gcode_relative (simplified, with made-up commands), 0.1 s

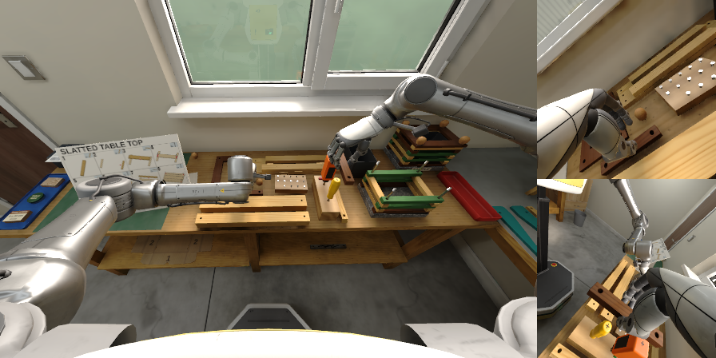R 545 -239 280, 0 0 -100, -6 100 0, 18, tips 16 34 134, 25 69 136, 7 68 135, -11 67 131. L 627 70 78, 0 0 -100, -100 -1 0, 28, tips 15 -29 134, 25 -73 135, 6 -73 135, -11 -73 131. Base. Head 0 49. Camera 134 -1 675, 66 0 -75, 0 -100 0

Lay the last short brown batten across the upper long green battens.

T1 G91 G1 X0.0 Y0.0 Z0.0 A0.0 B0.0 C0.0 S3.5
T2 G91 G1 X0.3 Y0.1 Z-11.1
